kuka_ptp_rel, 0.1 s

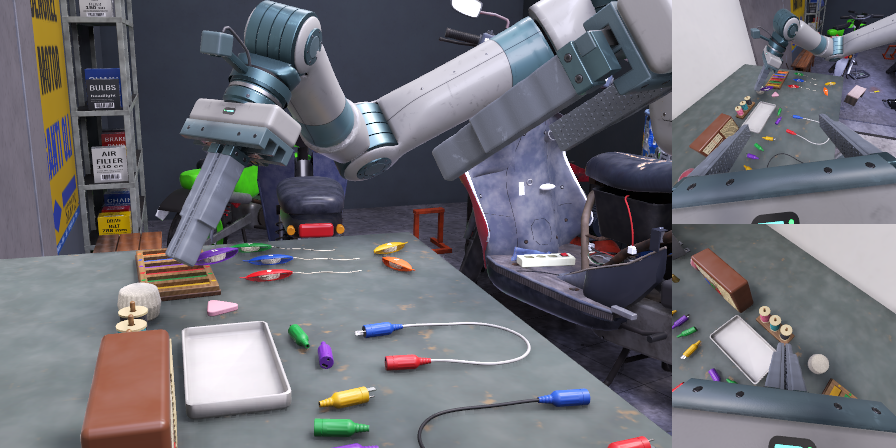R joints 56 25 -45 101 44 -88 -156, 741 -97 100, 51 26 -82, 47 -89 1, 1. L joints 37 40 -7 125 -87 88 -13, 535 174 235, 25 -80 -55, -94 -33 4, 128. Torso joints 650. Camera 841 605 307, -35 -90 -25, -93 36 0

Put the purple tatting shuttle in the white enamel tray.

R: PTP_REL {A1 0.06, A2 -1.32, A3 -1.01, A4 -1.03, A5 0.39, A6 1.30, A7 -1.54}
R: GRIP(2.7)
